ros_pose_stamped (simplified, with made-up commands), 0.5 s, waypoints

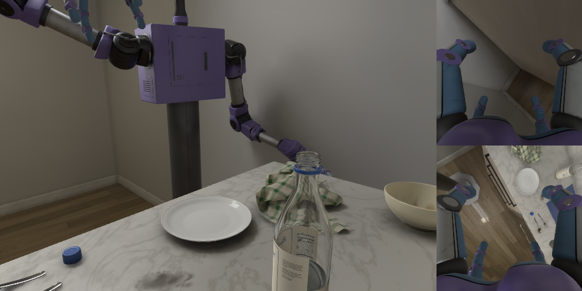R 384 -392 1372, 30 17 -94, 41 -91 -3, 180, tips 0 -100 179, 100 0 179, 0 100 179, -100 0 179. L 582 276 748, 81 -31 -50, -29 -95 12, 181, tips 0 100 179, 100 0 179, 0 -100 179, -100 0 179. Camera 1179 -618 1247, -79 55 -26, 57 82 -2
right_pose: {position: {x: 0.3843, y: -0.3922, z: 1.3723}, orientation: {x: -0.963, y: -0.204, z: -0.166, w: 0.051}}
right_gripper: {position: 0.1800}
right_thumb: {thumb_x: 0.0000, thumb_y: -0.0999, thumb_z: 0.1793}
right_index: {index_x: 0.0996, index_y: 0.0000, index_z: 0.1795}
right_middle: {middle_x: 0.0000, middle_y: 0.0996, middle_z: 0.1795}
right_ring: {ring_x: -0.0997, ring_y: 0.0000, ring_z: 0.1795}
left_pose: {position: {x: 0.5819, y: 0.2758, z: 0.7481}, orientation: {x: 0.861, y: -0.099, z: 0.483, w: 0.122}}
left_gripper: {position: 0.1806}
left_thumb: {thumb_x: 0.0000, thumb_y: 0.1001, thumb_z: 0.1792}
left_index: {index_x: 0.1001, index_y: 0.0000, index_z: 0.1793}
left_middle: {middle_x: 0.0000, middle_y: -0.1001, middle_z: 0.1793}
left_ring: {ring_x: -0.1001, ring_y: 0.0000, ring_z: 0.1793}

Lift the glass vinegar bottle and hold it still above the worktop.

right_pose: {position: {x: 0.4822, y: -0.3850, z: 1.3363}, orientation: {x: -0.944, y: -0.126, z: -0.222, w: 0.208}}
right_gripper: {position: 0.1503}
right_thumb: {thumb_x: 0.0000, thumb_y: -0.0871, thumb_z: 0.1788}
right_index: {index_x: 0.0786, index_y: 0.0000, index_z: 0.1789}
right_middle: {middle_x: 0.0000, middle_y: 0.0786, middle_z: 0.1789}
right_ring: {ring_x: -0.0787, ring_y: 0.0000, ring_z: 0.1789}
left_pose: {position: {x: 0.6599, y: 0.3019, z: 0.7889}, orientation: {x: 0.870, y: -0.006, z: 0.448, w: 0.205}}
left_gripper: {position: 0.1556}
left_thumb: {thumb_x: 0.0000, thumb_y: 0.0882, thumb_z: 0.1792}
left_index: {index_x: 0.0869, index_y: 0.0000, index_z: 0.1792}
left_middle: {middle_x: 0.0000, middle_y: -0.0870, middle_z: 0.1792}
left_ring: {ring_x: -0.0870, ring_y: 0.0000, ring_z: 0.1792}
